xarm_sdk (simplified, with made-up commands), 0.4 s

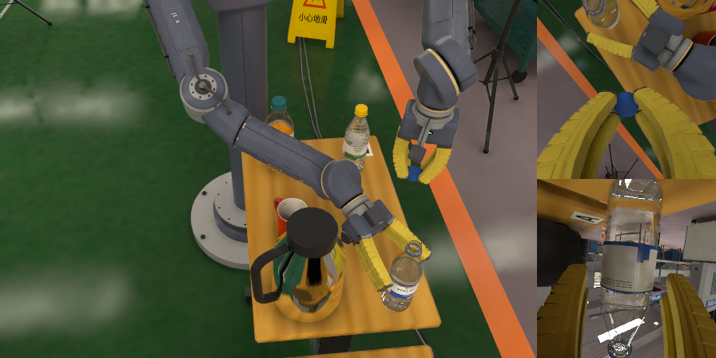R 898 29 870, 91 23 -35, -24 97 0, 88. L 784 85 1034, 0 0 -100, -66 -75 0, 18. Camera 1293 -417 1731, -63 24 -74, 37 93 -1
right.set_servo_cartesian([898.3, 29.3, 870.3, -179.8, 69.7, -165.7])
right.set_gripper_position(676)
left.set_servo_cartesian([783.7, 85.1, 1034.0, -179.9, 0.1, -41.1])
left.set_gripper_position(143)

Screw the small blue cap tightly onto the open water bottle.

right.set_servo_cartesian([904.4, 30.4, 868.6, -179.6, 69.5, -165.6])
right.set_gripper_position(673)
left.set_gripper_position(126)
